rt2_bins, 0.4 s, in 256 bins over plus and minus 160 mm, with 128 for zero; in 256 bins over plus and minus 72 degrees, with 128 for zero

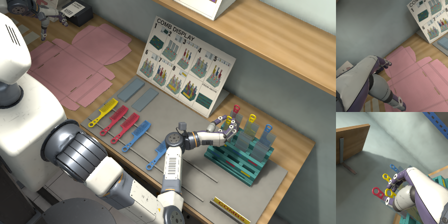R 599 -390 215, 100 -1 4, -2 -99 12, 18, tips 16 29 124, 24 62 126, 6 61 125, -11 43 56, -22 42 51. L 468 391 294, 0 0 -100, -100 0 0, 96, tips 15 12 123, 21 -106 124, 4 -106 125, -13 -107 122, -28 -104 102. Camera -146 -618 1272, 48 33 -81, 61 -79 4

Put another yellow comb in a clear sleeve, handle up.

0 128 128 126 128 128 128 247 127 121 130 129 131 129 128 131 129 128 128 128 128 128 128 128 128 128 128 128 128 0 128 128 128 128 128 128 128 128 128 128 128 128 128 128 128
